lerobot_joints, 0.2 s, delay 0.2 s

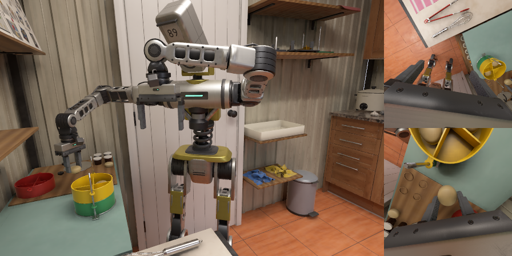R joints 88 104 -105 110 84 -74 -76, 273 -506 132, 0 -1 -100, 99 -13 0, 43. L joints 111 8 -88 85 -70 97 -101, 403 -31 364, 0 0 -100, 0 -100 0, 110. Torso joints 472. Base. Camera 983 212 503, -94 -24 -23, -24 97 -3
{"right_j1.pos": 88.0, "right_j2.pos": 104.1, "right_j3.pos": -104.9, "right_j4.pos": 109.8, "right_j5.pos": 84.3, "right_j6.pos": -74.1, "right_j7.pos": -75.9, "right_grip.pos": 39, "left_j1.pos": 110.7, "left_j2.pos": 8.2, "left_j3.pos": -87.6, "left_j4.pos": 85.2, "left_j5.pos": -70.0, "left_j6.pos": 96.9, "left_j7.pos": -101.3, "left_grip.pos": 100, "t1.pos": 472.0, "forward.pos": 0.0, "left.pos": 0.0, "turn_left.pos": 0.0}

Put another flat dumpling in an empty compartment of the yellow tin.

{"right_j1.pos": 87.1, "right_j2.pos": 93.3, "right_j3.pos": -101.6, "right_j4.pos": 115.7, "right_j5.pos": 83.6, "right_j6.pos": -77.0, "right_j7.pos": -59.3, "right_grip.pos": 39, "left_j1.pos": 110.7, "left_j2.pos": 8.2, "left_j3.pos": -87.5, "left_j4.pos": 85.2, "left_j5.pos": -70.0, "left_j6.pos": 96.8, "left_j7.pos": -101.3, "left_grip.pos": 100, "t1.pos": 471.9, "forward.pos": 0.0, "left.pos": 0.0, "turn_left.pos": 0.0}
